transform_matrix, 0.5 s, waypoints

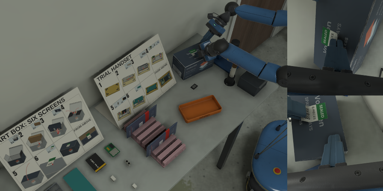R 740 -47 125, 39 55 -74, 82 -58 0, 0. L 733 57 125, 54 -35 -76, -64 42 -65, 0. Base. Camera 429 1315 1390, 27 -55 -79, -89 -45 0
right matrix: 0.426 0.818 0.387 0.740 0.607 -0.576 0.548 -0.047 0.671 0.002 -0.741 0.125; gripper: 0.000
left matrix: -0.545 -0.640 0.541 0.733 -0.838 0.415 -0.353 0.057 0.001 -0.646 -0.763 0.125; gripper: 0.000
base: 0.000 0.000 0.000

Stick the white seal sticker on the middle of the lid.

right matrix: 0.415 0.823 0.389 0.740 0.607 -0.568 0.555 -0.043 0.678 0.006 -0.735 0.129; gripper: 0.002
left matrix: -0.546 -0.640 0.540 0.735 -0.838 0.416 -0.353 0.060 0.001 -0.646 -0.763 0.124
